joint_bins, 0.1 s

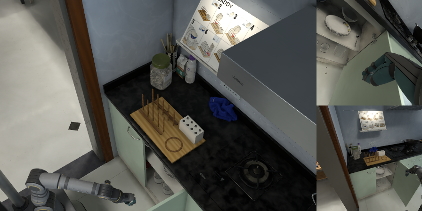R joints 31 1 -13 102 13 44 -22, 405 -277 742, -4 2 -100, 88 -47 -4, 0, tips 11 33 104, 19 41 105, 3 42 105. Torso joints 192. Base. Camera 123 -897 2323, 39 51 -77, 80 -60 0

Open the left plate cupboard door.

122 130 133 132 126 113 136 38 128 127 129 128 129 128 128 129 128 128 128 128 128
